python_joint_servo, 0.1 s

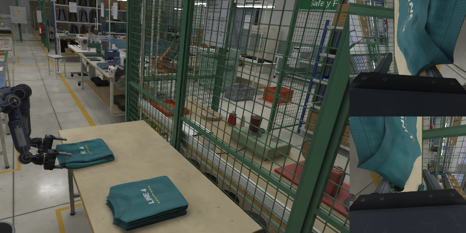R joints -40 96 -45 109 23 -68 -57, 576 -139 48, 96 0 -29, 29 -1 96, 71. L joints -18 83 -13 103 -164 77 84, 586 89 41, 96 -1 -26, -26 0 -96, 73. Torso joints 587. Base. Camera 384 -1634 904, 49 80 -35, 87 -49 8
right.servo_j([-0.706, 1.672, -0.782, 1.895, 0.397, -1.182, -1.001])
right.gripper.move(0.071)
left.servo_j([-0.305, 1.449, -0.235, 1.799, -2.854, 1.343, 1.470])
left.gripper.move(0.073)
torso.move(0.587)
base.move(0.000, 0.000, 0.000)

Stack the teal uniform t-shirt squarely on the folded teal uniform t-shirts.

right.servo_j([-0.710, 1.664, -0.786, 1.899, 0.392, -1.177, -1.001])
left.servo_j([-0.310, 1.431, -0.235, 1.811, -2.854, 1.337, 1.467])
